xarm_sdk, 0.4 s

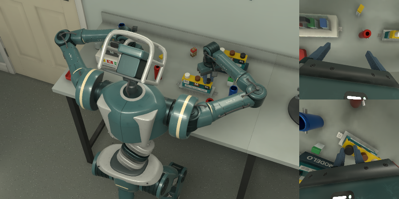R 441 -203 939, 0 1 -100, -69 73 1, 26. L 382 158 1030, 30 -6 -95, -21 -98 0, 110. Base. Camera -885 -514 2424, 57 28 -77, 38 -92 -5
right.set_servo_cartesian([440.8, -203.5, 938.7, 179.7, 0.5, -136.6])
right.set_gripper_position(203)
left.set_servo_cartesian([382.3, 158.0, 1030.4, -180.0, -17.9, -12.1])
left.set_gripper_position(850)
base.move(0.0, 0.0, 0.0)

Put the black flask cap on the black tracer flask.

right.set_servo_cartesian([439.9, -203.4, 936.6, 179.3, -0.2, -171.0])
right.set_gripper_position(165)
left.set_servo_cartesian([382.4, 157.9, 1030.3, -179.9, -17.9, -12.1])
base.move(0.1, 0.0, 0.0)
